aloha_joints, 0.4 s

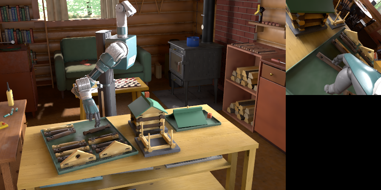R joints -41 17 83 118 57 -94 -15, 74 -552 58, -18 14 -97, 80 -55 -23, 74, tips 15 2 124, 24 91 125, 7 91 125, -10 40 66, -22 39 60. Torso joints 684. Base. Camera 910 -2020 810, -32 89 -34, 94 33 -2
[-0.722, 0.294, 1.442, 2.060, 0.996, -1.635, -0.269, 0.77, 0.015, 0.002, 0.124, 0.024, 0.091, 0.125, 0.007, 0.091, 0.125, -0.010, 0.040, 0.066, -0.022, 0.039, 0.060, 0.684, 0.000, 0.000, 0.000]

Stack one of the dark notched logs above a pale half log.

[-0.717, 0.290, 1.428, 2.049, 0.985, -1.620, -0.275, 0.77, 0.015, 0.002, 0.124, 0.024, 0.092, 0.125, 0.007, 0.092, 0.125, -0.010, 0.040, 0.066, -0.021, 0.039, 0.059, 0.684, 0.000, 0.000, 0.000]
